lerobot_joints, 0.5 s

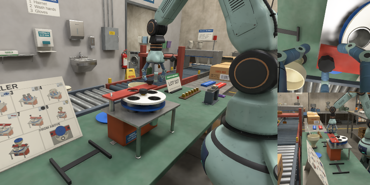R joints 30 15 113 3 48 -88, 375 -213 243, 0 0 -100, 57 82 0, 68, tips 0 -39 147, 34 19 147, -40 27 148. Torso joints 311. Base. Camera 101 548 426, 41 -86 -30, -90 -44 2
{"j1.pos": 29.8, "j2.pos": 15.2, "j3.pos": 112.6, "j4.pos": 3.5, "j5.pos": 48.1, "j6.pos": -87.5, "grip.pos": 48, "thumb_x.pos": 0.0, "thumb_y.pos": -38.8, "thumb_z.pos": 146.7, "index_x.pos": 33.8, "index_y.pos": 19.2, "index_z.pos": 146.6, "middle_x.pos": -39.7, "middle_y.pos": 26.8, "middle_z.pos": 147.8, "t1.pos": 310.9, "forward.pos": 0.0, "left.pos": 0.0, "turn_left.pos": 0.0}

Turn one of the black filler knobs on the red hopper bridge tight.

{"j1.pos": 32.6, "j2.pos": 12.4, "j3.pos": 117.1, "j4.pos": 3.7, "j5.pos": 46.4, "j6.pos": -90.5, "grip.pos": 36, "thumb_x.pos": 0.0, "thumb_y.pos": -39.3, "thumb_z.pos": 146.7, "index_x.pos": 34.1, "index_y.pos": 19.2, "index_z.pos": 146.6, "middle_x.pos": -31.6, "middle_y.pos": 17.6, "middle_z.pos": 145.6, "t1.pos": 310.9, "forward.pos": 0.0, "left.pos": -0.1, "turn_left.pos": 0.0}
